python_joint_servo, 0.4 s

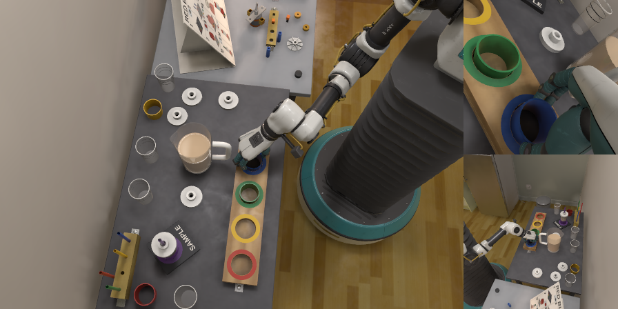R joints 0 12 98 -5 -66 32, 443 -341 50, 0 2 -100, 89 -46 -1, 53, tips 15 12 124, 24 79 125, 7 80 125, -10 43 56, -22 42 51. Torso joints 444. Base. Camera 838 -123 1275, -28 -22 -93, -61 80 0
arm.servo_j([0.002, 0.216, 1.718, -0.094, -1.157, 0.564])
arm.gripper.move(0.053)
arm.move_thumb(0.015, 0.012, 0.124)
arm.move_index(0.024, 0.079, 0.125)
arm.move_middle(0.007, 0.080, 0.125)
arm.move_ring(-0.010, 0.043, 0.056)
arm.move_little(-0.022, 0.042, 0.051)
torso.move(0.444)
base.move(0.000, 0.000, 0.000)

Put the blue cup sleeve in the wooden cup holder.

arm.servo_j([0.001, 0.214, 1.714, -0.096, -1.152, 0.565])
arm.gripper.move(0.062)
arm.move_thumb(0.015, 0.006, 0.125)
arm.move_index(0.024, 0.085, 0.125)
arm.move_middle(0.007, 0.086, 0.125)
arm.move_little(-0.021, 0.042, 0.051)
